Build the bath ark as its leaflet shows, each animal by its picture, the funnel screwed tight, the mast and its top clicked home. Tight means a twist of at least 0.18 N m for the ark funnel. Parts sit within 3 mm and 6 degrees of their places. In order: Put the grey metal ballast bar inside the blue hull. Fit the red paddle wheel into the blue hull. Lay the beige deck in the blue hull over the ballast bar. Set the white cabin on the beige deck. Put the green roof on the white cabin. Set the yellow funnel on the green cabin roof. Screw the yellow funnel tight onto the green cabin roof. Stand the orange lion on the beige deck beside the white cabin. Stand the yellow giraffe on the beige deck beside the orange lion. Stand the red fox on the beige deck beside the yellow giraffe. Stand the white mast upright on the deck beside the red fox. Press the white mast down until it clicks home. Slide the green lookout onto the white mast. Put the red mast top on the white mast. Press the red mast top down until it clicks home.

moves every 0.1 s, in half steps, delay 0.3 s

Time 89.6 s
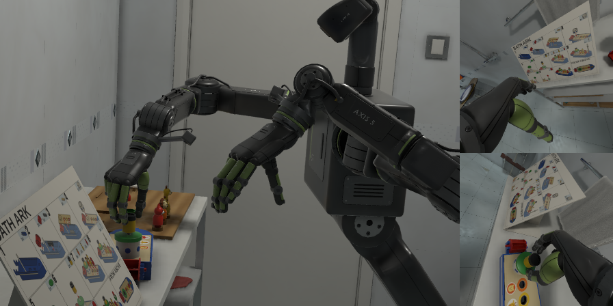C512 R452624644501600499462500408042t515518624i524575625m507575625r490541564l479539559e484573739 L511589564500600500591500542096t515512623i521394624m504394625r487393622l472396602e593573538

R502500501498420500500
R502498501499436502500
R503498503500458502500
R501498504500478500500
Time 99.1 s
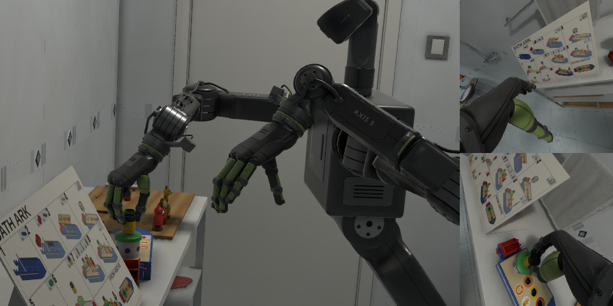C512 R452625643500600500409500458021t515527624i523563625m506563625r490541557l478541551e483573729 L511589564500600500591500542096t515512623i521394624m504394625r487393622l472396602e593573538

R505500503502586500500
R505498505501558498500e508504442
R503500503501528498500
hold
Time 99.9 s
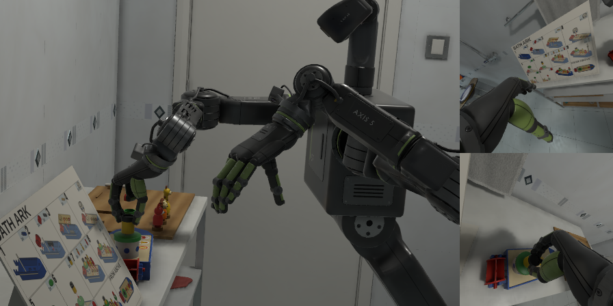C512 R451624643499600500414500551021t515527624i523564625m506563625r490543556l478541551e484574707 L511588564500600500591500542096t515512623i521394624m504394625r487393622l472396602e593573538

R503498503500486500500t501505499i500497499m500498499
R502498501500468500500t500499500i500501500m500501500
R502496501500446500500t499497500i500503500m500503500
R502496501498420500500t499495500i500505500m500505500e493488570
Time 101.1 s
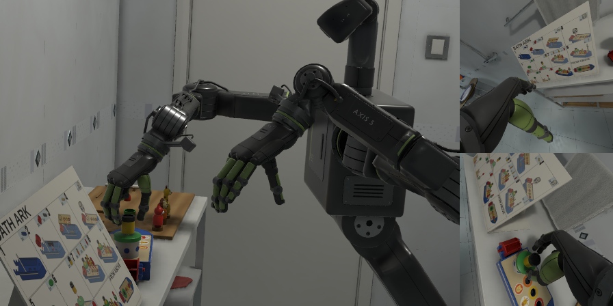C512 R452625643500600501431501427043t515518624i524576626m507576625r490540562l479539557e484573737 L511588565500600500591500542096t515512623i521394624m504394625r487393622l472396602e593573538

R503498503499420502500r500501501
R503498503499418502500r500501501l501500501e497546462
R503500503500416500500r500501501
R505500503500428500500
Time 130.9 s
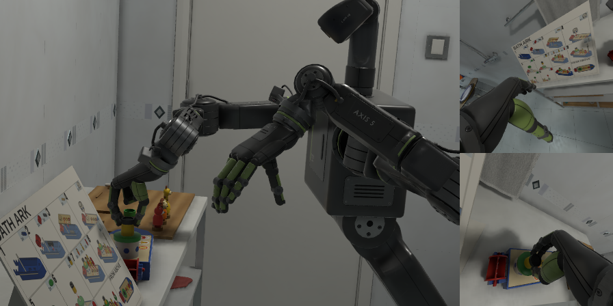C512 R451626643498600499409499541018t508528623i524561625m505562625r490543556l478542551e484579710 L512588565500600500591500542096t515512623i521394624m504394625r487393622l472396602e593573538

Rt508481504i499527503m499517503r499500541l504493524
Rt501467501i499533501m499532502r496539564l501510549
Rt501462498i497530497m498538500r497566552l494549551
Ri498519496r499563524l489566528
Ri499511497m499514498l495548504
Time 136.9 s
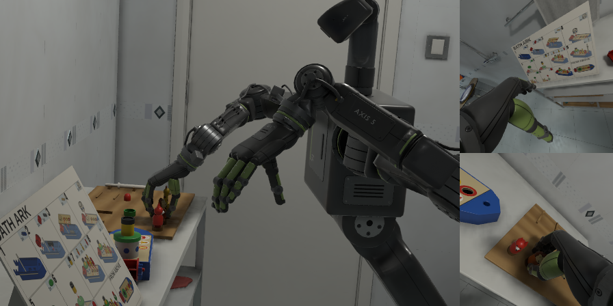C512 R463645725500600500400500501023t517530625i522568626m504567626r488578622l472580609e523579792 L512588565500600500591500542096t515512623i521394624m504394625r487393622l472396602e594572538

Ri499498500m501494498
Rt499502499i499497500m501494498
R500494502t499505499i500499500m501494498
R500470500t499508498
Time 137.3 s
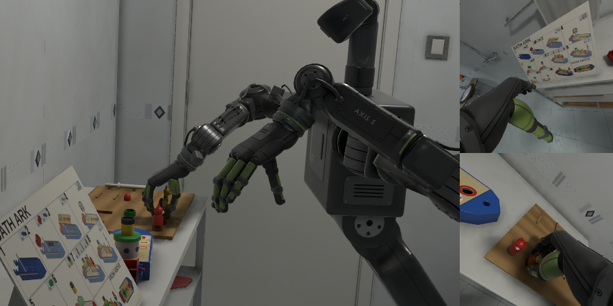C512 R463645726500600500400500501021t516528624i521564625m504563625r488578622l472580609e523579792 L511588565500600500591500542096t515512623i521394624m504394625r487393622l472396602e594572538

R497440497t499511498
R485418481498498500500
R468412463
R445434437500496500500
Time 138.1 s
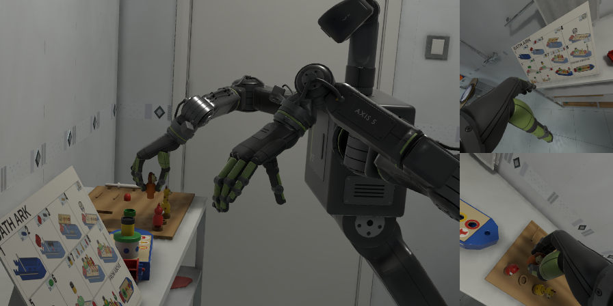C512 R452625713500600500400500498019t516530624i521564626m505564626r488578622l472580609e510573784 L512588565500600500591500542096t515512623i521394624m504394625r487393622l472396602e594572538

R434510399500494500500
R455510392499492502500
R480510387499492502500e456506406
R521512392498492500500e467502417
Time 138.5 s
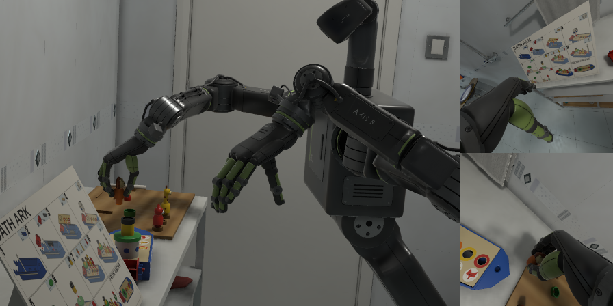C512 R436626691501600500400501494019t516530624i521564626m505564626r488578622l472580609e493573763 L511589564500600500591500542096t515512623i521394624m504394625r487393622l472396602e593572538

R556512402498492500500
R574516418500492502500
R574518432500492502500
R556522453
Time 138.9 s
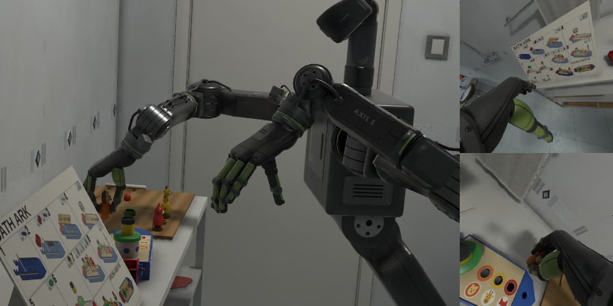C512 R438629667501600500401501488019t516530624i521564626m505564626r488578622l472580609e486574745 L511589564500600500591500542096t515512623i521394624m504394625r487393622l472396602e594572538

R535524473498496499500
R517516487
R506504499500500500500
R502498501
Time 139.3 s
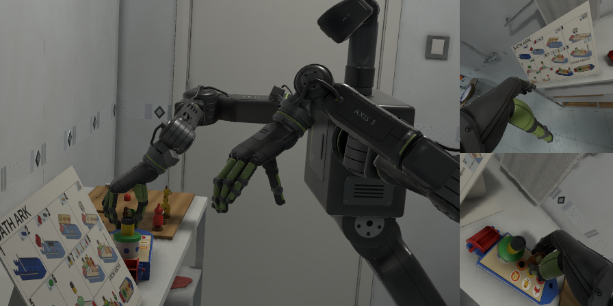C512 R451634656501600499401501484019t516530624i521564626m505564626r488578622l472580609e484577738 L511589564500600500591500542096t515512623i521394624m504394625r487393622l472396602e593572538

hold
hold
hold
hold
R503496503
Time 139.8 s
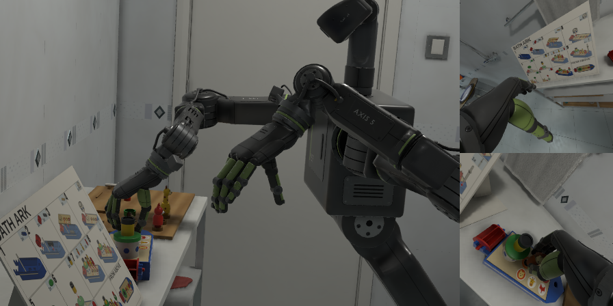C512 R451634655501600500401501484019t516530624i521564626m505564626r488578622l472580609e484578737 L511589564500600500591500542096t515512623i521394624m504394625r487393622l472396602e593572538

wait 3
R501506504499502502500
R501512504499504504500
R500516502501504504500e499502496
R500518502500504502500
R500522502
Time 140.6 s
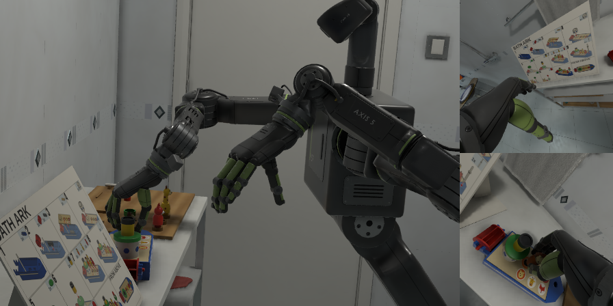C512 R451635656499600499401499485019t516530624i521564626m505564626r488578622l472580609e484579737 L511589564500600500591500542096t515512623i521394624m504394625r487393622l472396602e593572538

R502526501
R501518504t497500500m498499499
R501506504i499498499m498498498
Rt497501500i499497499
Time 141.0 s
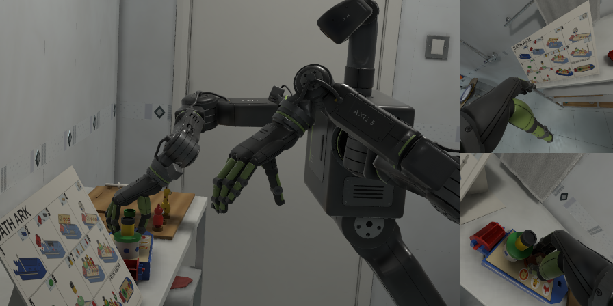C512 R451640656498600500401498487019t516530624i521564626m505564626r488578622l472580609e484581736 L511589564500600500591500542096t515512623i521394624m504394625r487393622l472396602e593573538

R501500504500500502500t497504499m500497499
Rm501497499
Rm502497500
hold
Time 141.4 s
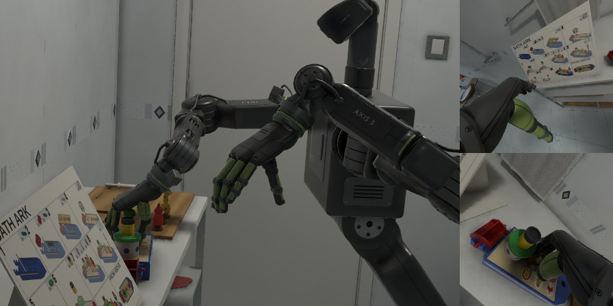C512 R451642655498600500401498487020t515528625i520563625m503564625r488578622l472580609e484582736 L511589564500600500591500542096t515512623i521394624m504394625r487393622l472396602e593573538

hold
Rt497490500i499503500m499504500
Rt497489500
Rt497488500i499503500m498504499
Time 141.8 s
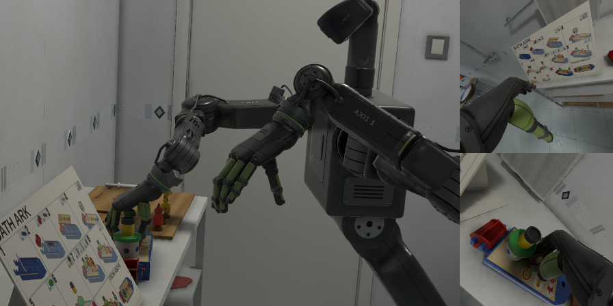C512 R451642655497600500401497487020t514528625i520563625m505564625r488578622l472580609e484582736 L511589564500600500591500542096t515512623i521394624m504394625r487393622l472396602e593573538

Rt499492499i500503499m500504499
Ri500503500m500504500
Rt500501499i501505500m501505500
Rt500504500i501506501m500505501
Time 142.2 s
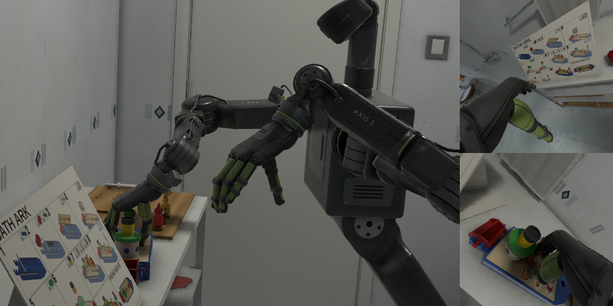C512 R451642656498600500401498487035t511517625i519566625m503568625r488578622l472580609e484582736 L511589565500600500591500542096t515512623i521394624m504394625r487393622l472396602e593573538

Ri501506500
Rm500502500
hold
hold
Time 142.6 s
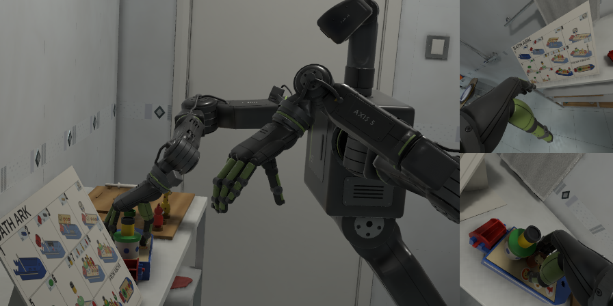C512 R451642656497600500401497487041t511517624i520572625m504574625r488578622l472580609e484582736 L511589564500600500591500542096t515512623i521394624m504394625r487393622l472396602e593573538

hold
R502496501499500496500
R504496501501500494500
R502496501
hold
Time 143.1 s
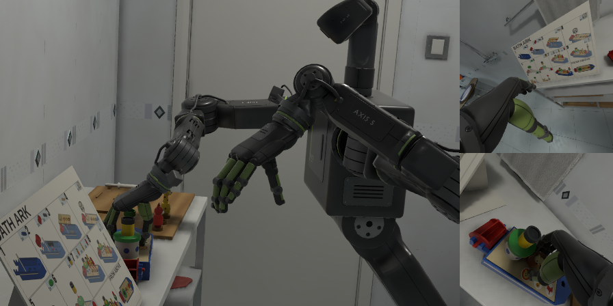C512 R451642656499600500401499487041t511519624i521575625m504575625r488578622l472580609e484582736 L511589564500600500591500542096t515512623i521394624m504394625r487393622l472396602e593573538

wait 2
Rt501509500i501497501m500497501
hold
Rt501509500m500497501
Rt501506500i500497501m500496501
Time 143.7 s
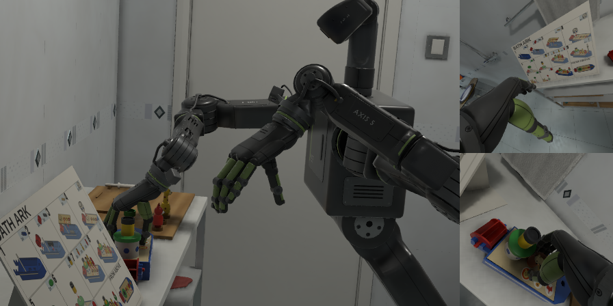C512 R451642656500600500401500487036t512523624i521574626m504574626r488578622l472580609e484581736 L511589564500600500591500542096t515512623i521394624m504394625r487393622l472396602e593573538

Ri500497500m500496500
Rt500502500i500496500m500495500
Ri500495499m500495499
Rt501502499i499495499m500495499
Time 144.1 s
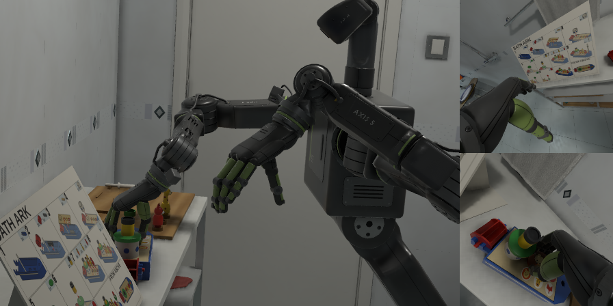C512 R451642656500600500401500487025t513530624i522570626m504569626r488578622l472580609e484581736 L511589564500600500591500542096t515512623i521394624m504394625r487393622l472396602e593573538

Ri499496499
Rt502502499i499496499m501495498
Rt502504499i500497500m501494498
Rt502506499
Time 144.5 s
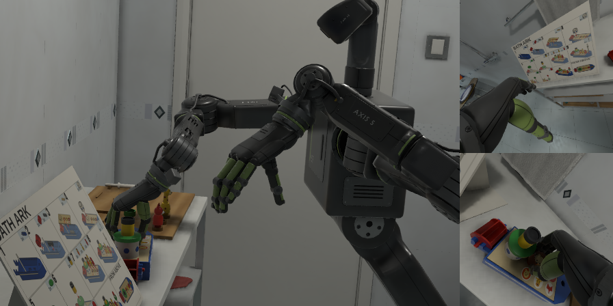C512 R451642656500600500401500487021t513529624i521566625m504565626r488578622l472580609e484581736 L511589564500600500591500542096t515512623i521394624m504394625r487393622l472396602e593573538

R502498501498496500500t502509498i501497500
R502498501498478500500t502511498i501496500
R503498503500462500500t502511498i500495499
R503498503500470500500
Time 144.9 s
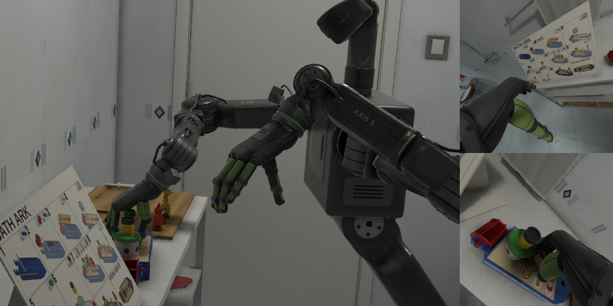C512 R451642655500600500401500486020t515529624i521565626m504563625r488578622l472580609e484581736 L511589564500600500591500542096t515512623i521394624m504394625r487393622l472396602e593573538

hold
Rt499500500i499499499m499500500
Rt498499500i498498499
Rt498493500i499503500m500503500
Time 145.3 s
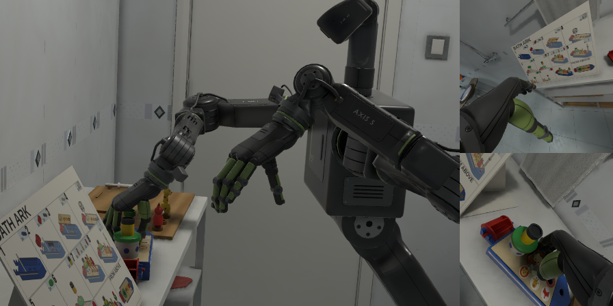C512 R451642656500600500405500467019t516530625i522565626m504564626r488578622l472580609e485581740 L511588565500600500591500542096t515512623i521394624m504394625r487393622l472396602e593573538

Rt499493500i500504500
Rt500492499i501504500m501503499
Rt499492499i501504500m501503499
Rt499496500i500504500m500504500
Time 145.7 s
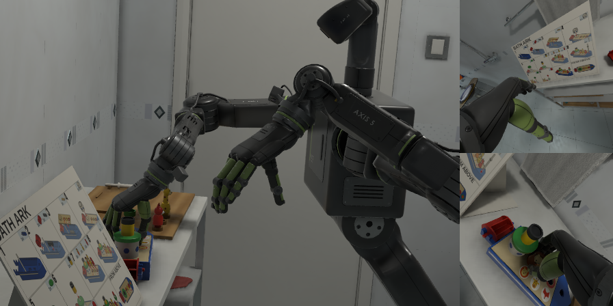C512 R451642656501600500405500468027t515525625i521568626m504566626r488578622l472580609e485581740 L511589564500600500591500542096t515512623i521394624m504394625r487393622l472396602e593573538

Ri500504500m500504500
Ri500503499m499505500
Ri500502500m500505500
Ri500502500
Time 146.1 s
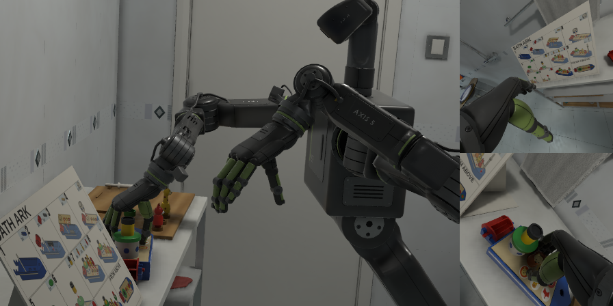C512 R451642656501600500405500468039t514518624i521573626m504571625r488578622l472580609e485581740 L511589564500600500591500542096t515512623i521394624m504394625r487393622l472396602e593573538

hold
hold
R500498500
R500498500500500502500
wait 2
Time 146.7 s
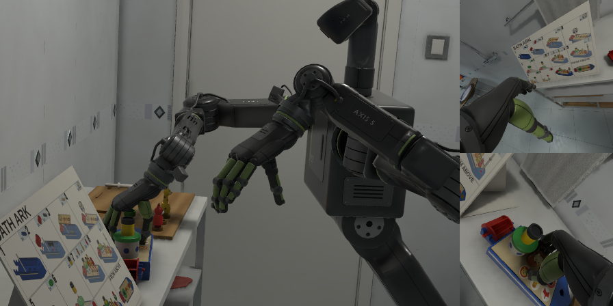C512 R451642656500600500405500468042t514518625i521575626m504575625r488578622l472580609e485581740 L511589564500600500591500542096t515512623i521394624m504394625r487393622l472396602e593573538

Rt501509500i500496500m499497501
Ri500497501
Rt501509500
Rt501506500i500496500m500496500
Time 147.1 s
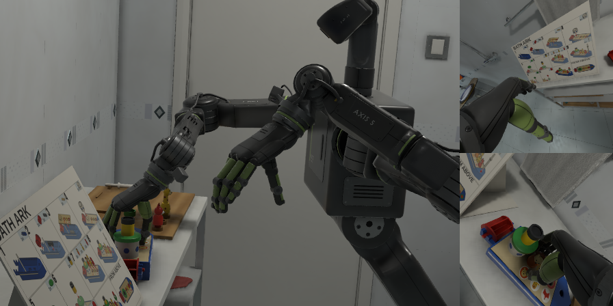C512 R451642655500600500405500468036t514522625i521573626m504574626r488578622l472580609e485581740 L511589564500600500591500542096t515512623i521394624m504394625r487393622l472396602e593573538

Ri500495499m500496500
Rt500502500i500494499m500496500
Rt500502500i500496500m500496500
Ri500496500m500496500
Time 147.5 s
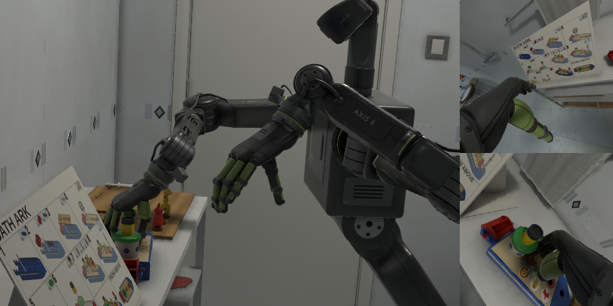C512 R451642655500600500405500468025t515529625i521569626m504569626r488578622l472580609e485581740 L511589564500600500591500542096t515512623i521394624m504394625r487393622l472396602e593573538

Rt500500499m501496499
Rt500498499i500495499
Rt499497500i499494499m501497499
Rt500501499i499494498m500496499
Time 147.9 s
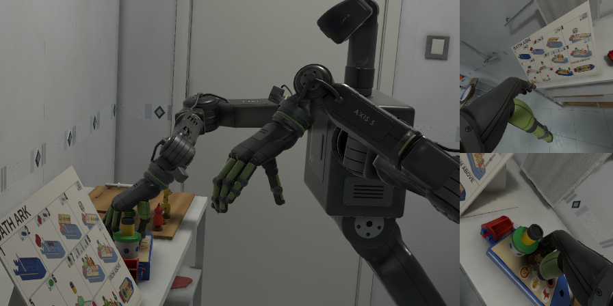C512 R451642655500600500405500468021t515529625i521565626m504566626r488578622l472580609e485581740 L511589564500600500591500542096t515512623i521394624m504394625r487393622l472396602e593573538

R502498501500496500500t501506499
R502498501500486500500t501509499i500498499m499497500e501492504
R503498503500476500500t501512498i500499500m499498500 Le500500500
R501498504500482500500
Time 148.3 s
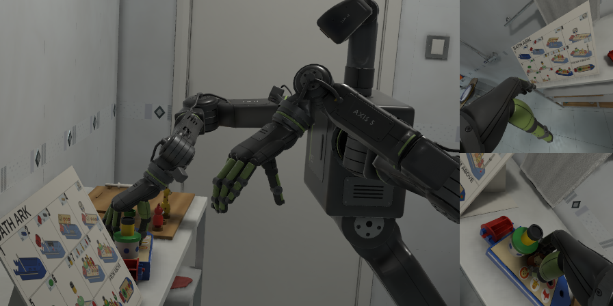C512 R451642655500600500406500467021t515527624i521562625m504563625r488578622l472580609e485581740 L511589564500600500591500542096t515512623i521394624m504394625r487393622l472396602e593573538

hold
Rt499501500i500499500m501500499
hold
Rt498493500i500503500m501503500
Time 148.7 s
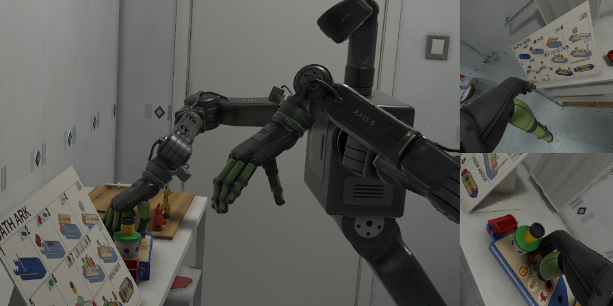C512 R451642656500600500410500456019t515530624i521564626m503564626r488578622l472580609e485580742 L511588565500600500591500542096t515512623i521394624m504394625r487393622l472396602e593573538

R502498501m500503500
Rt499493500i499503500
Rt499493499i500503499m499503499
Ri500503500m500503500
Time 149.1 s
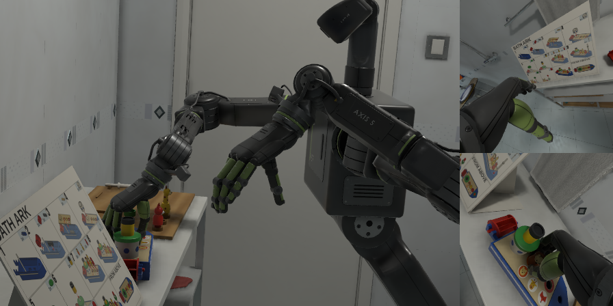C512 R451642655500600500410500456027t514525625i521566626m504566626r488578622l472580609e485580742 L511589564500600500591500542096t515512623i521394624m504394625r487393622l472396602e593573538

Rt500497500i500503500m500504500
Ri500504500m501504500
Rt500501500i500504500m500504500
Rt500501500i501504500m500504500
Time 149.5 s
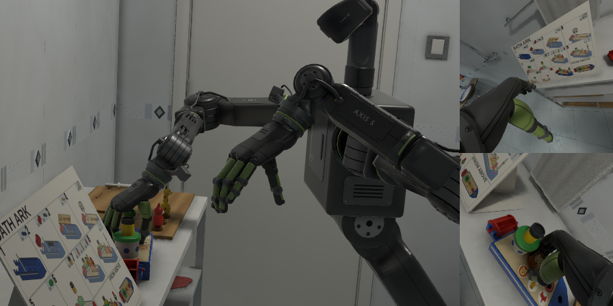C512 R451642655500600500410500456037t513518624i521570626m504570625r488578622l472580609e485580742 L511589564500600500591500542096t515512623i521394624m504394625r487393622l472396602e593573538

hold
hold
Ri500501500
hold
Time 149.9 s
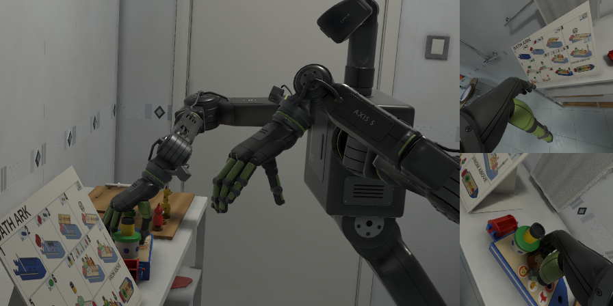C512 R451642655500600500410500456041t513519624i521575626m504575625r488578622l472580609e485580742 L511589564500600500591500542096t515512623i521394624m504394625r487393622l472396602e593573538

R500492502t502498500i500502500m500502500
R502470501i500502500
R503444505
R505426521e503456520
R509422543500502500500t500499500e512448538
R513444579500504500500 Le500500500
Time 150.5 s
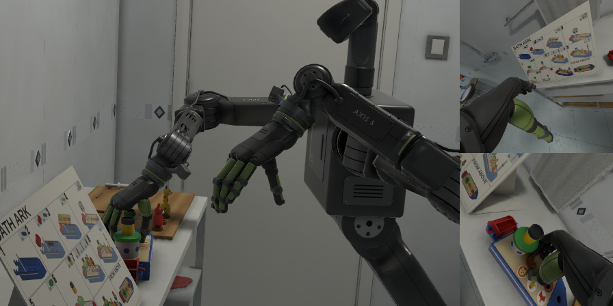C512 R451636656500600500410500456045t515517624i521577626m504577625r488578622l472580609e485577743 L511589564500600500591500542096t515512623i521394624m504394625r487393622l472396602e593573538

R521472608500506500500
R520486621500508500500
R522496620500510500500
R521494618500508500500
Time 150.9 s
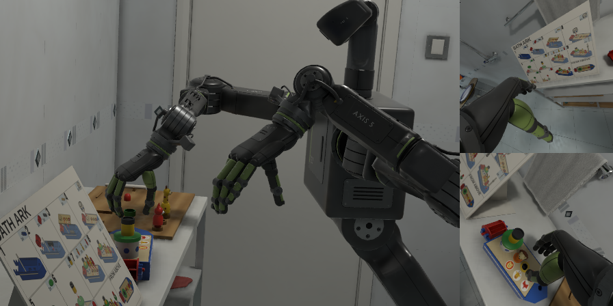C512 R453625668500600500409500458046t515516624i521577626m504577625r488578622l472580609e491569758 L511588564500600500591500542096t515512623i521394624m504394625r487393622l472396602e593573538

R521494618502508500500
R522494620501508498500
R520494621500508500500e596498581
R520494621500508500500
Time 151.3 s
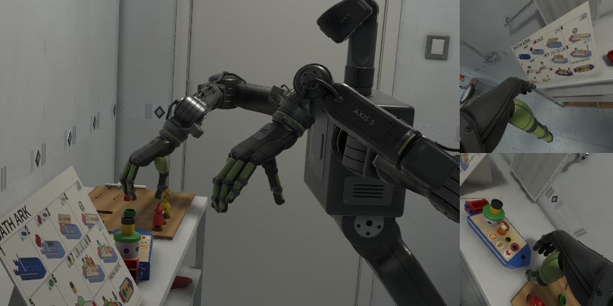C512 R457623697499600500406499465046t515516624i521577626m504577625r488578622l472580609e505570779 L511589565500600500591500542096t515512623i521394624m504394625r487393622l472396602e593573538

R519496617500508500500
R519500609500508500500
R516502599502508500500
R512510573
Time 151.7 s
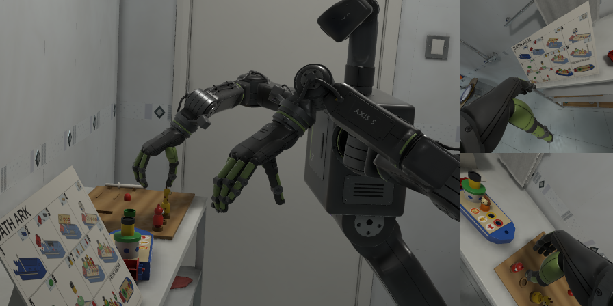C512 R462622722500600499404499471046t515516624i521577626m504577625r488578622l472580609e527571795 L511588565500600500591500542096t515512623i521394624m504394625r487393622l472396602e594572538

R507516546500502500500
R503514522500502500500
hold
hold
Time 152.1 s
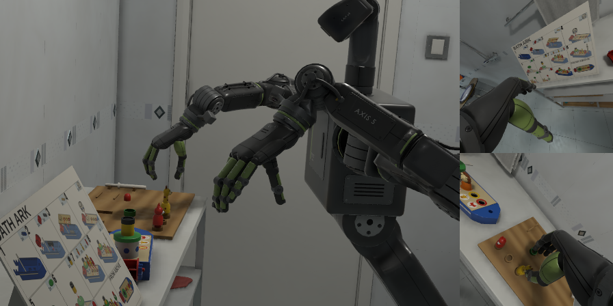C512 R464624738500600500403499474046t515516624i521577626m504577625r488578622l472580609e542573801 L512588565500600500591500542096t515512623i521394624m504394625r487393622l472396602e594572538

hold
hold
hold
hold
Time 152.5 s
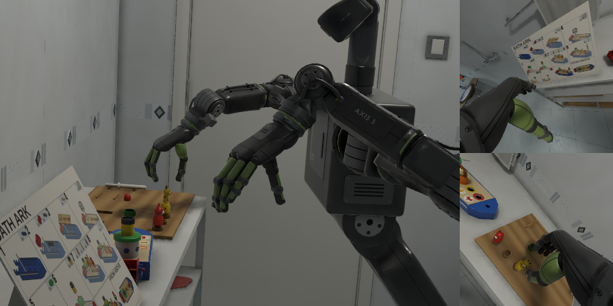C512 R464625739499600500403499475046t515516624i521577626m504577625r488578622l472580609e542573801 L512588565500600500591500542096t515512623i521394624m504394625r487393622l472396602e594572538

hold
R500500498
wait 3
R500518500500500498500
R500538500
R500548500
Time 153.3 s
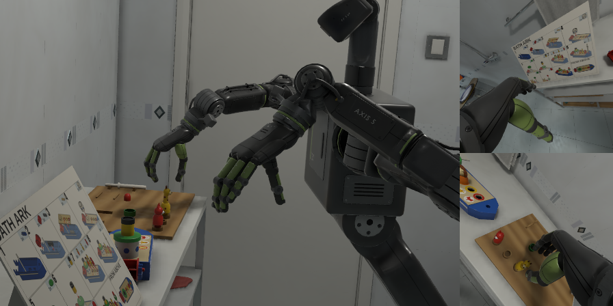C512 R464625739499600500403499475046t515516624i521577626m504577625r488578622l472580609e542573801 L512588565500600500591500542096t515512623i521394624m504394625r487393622l472396602e594572538

R500550502
R500548500500502500500
R500548500
R500542500
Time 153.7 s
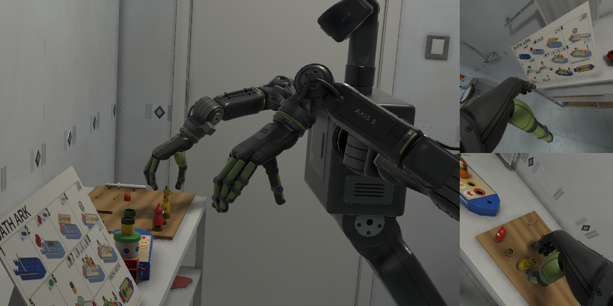C512 R464634739500600500403500475046t515516624i521577626m504577625r488578622l472580609e541574800 L512588565500600500591500542096t515512623i521394624m504394625r487393622l472396602e594572538

R500536502
R500520500
R500506500
hold
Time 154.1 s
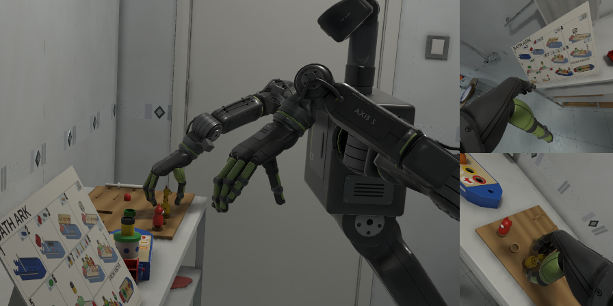C512 R464645739501600500403501476046t515516624i521577626m504577625r488578622l472580609e539576800 L512588565500600500591500542096t515512623i521394624m504394625r487393622l472396602e594572538

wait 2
Rt501510500i500497500m500496501
hold
Rt501510500i500497501m500496501
Rt501507500i500497501m500495500
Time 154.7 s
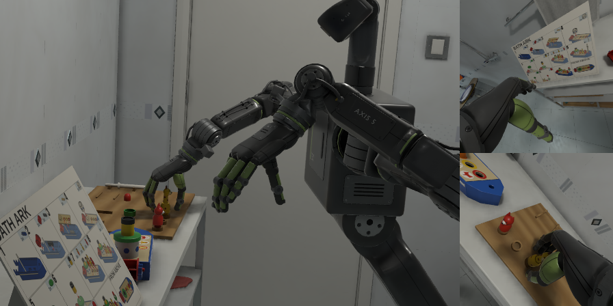C512 R464645739501600500403500476044t515518624i521576626m504577626r488578622l472580609e539576800 L512588565500600500591500542096t515512623i521394624m504394625r487393622l472396602e594572538

Ri500496500m500495499
Ri500494499m500495499
Rt500502500i500494499m500495499
Rt500504500m500495500
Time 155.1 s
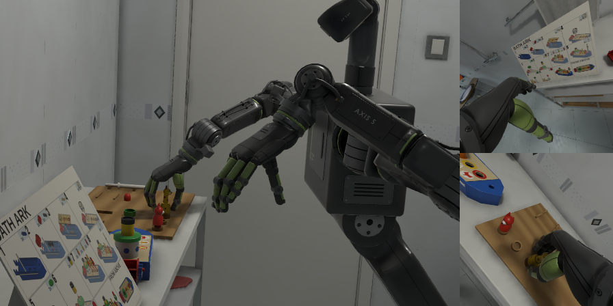C512 R464645739501600500403500476029t516528624i521573626m504571626r488578622l472580609e539576800 L512588565500600500591500542096t515512623i521394624m504394625r487393622l472396602e594572538

Rt500505499i500496500
Rt500504499i500497500m500496500
Rt499501499m501495499
Ri499496500m501493498
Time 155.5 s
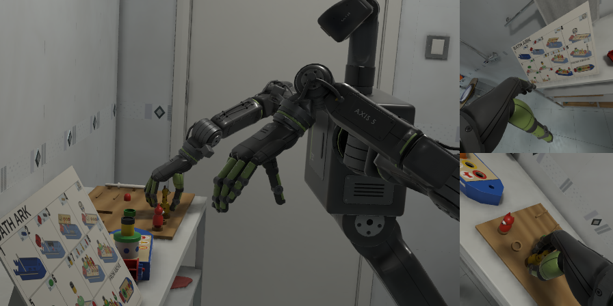C512 R464645739501600500403500476021t517530625i521566625m504566626r488578622l472580609e539576800 L512588565500600500591500542096t515512623i521394624m504394625r487393622l472396602e594572538

R500496500t498501499i499495499m501493497
R500474500i499495499
R501446496t498505499i500496499m500496498
R497422480500498500500
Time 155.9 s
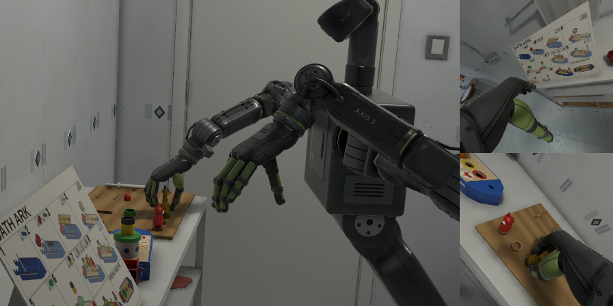C512 R464645739500600500403500476020t516528625i521564626m504563626r488578622l472580609e539576800 L512588565500600500591500542096t515512623i521394624m504394625r487393622l472396602e594572538

R494412460
R489426431500496500500
R483448405500494500500
R479472390500494500500
